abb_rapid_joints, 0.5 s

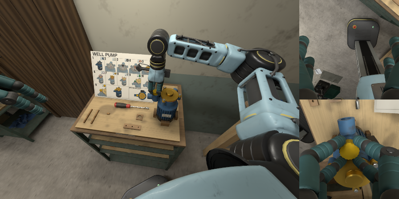R joints 97 54 -87 107 97 -97 94, 455 -214 1027, 0 -1 -100, 77 -64 0, 9, tips 19 -12 132, 19 13 132, -19 13 132, -19 -12 132. L joints 152 49 -116 110 -47 101 -35, 362 196 1205, 0 0 -100, 0 -100 0, 112, tips 19 66 131, 19 -66 131, -19 -66 131, -19 66 131. Torso joints 694. Base. Head -24 49. Camera 124 -32 1392, 60 -27 -75, -41 -91 0
T_ROB_R: MoveAbsJ [97.4,53.9,-87.3,107.4,96.5,-97.2,93.5], vmax, fine, tool0;
T_ROB_R: g_MoveTo 9.3;
T_ROB_R: Set_thumb [18.8,-12.3,131.9];
T_ROB_R: Set_index [18.6,13.1,132.2];
T_ROB_R: Set_middle [-18.6,13.3,132.3];
T_ROB_R: Set_ring [-18.6,-11.8,132.1];
T_ROB_L: MoveAbsJ [152.0,49.3,-115.7,109.6,-46.5,100.5,-34.6], vmax, fine, tool0;
T_ROB_L: g_MoveTo 111.7;
T_ROB_L: Set_thumb [18.6,66.1,131.0];
T_ROB_L: Set_index [18.6,-66.1,131.0];
T_ROB_L: Set_middle [-18.6,-66.1,131.0];
T_ROB_L: Set_ring [-18.6,66.2,131.0];
Set_torso [694.2];
Set_base [0.0,0.0,0.0];
Set_head [-24.1,48.7];

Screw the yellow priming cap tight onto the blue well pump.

T_ROB_R: MoveAbsJ [97.3,54.1,-87.2,107.7,96.6,-96.8,97.2], vmax, fine, tool0;
T_ROB_R: g_MoveTo 0.0;
T_ROB_R: Set_thumb [18.8,3.7,123.9];
T_ROB_R: Set_index [18.6,-10.9,119.2];
T_ROB_R: Set_middle [-18.6,-10.7,119.3];
T_ROB_R: Set_ring [-18.6,11.0,119.0];
T_ROB_L: MoveAbsJ [152.1,49.4,-115.7,109.6,-46.5,100.6,-34.6], vmax, fine, tool0;
Set_base [0.1,0.0,0.0];
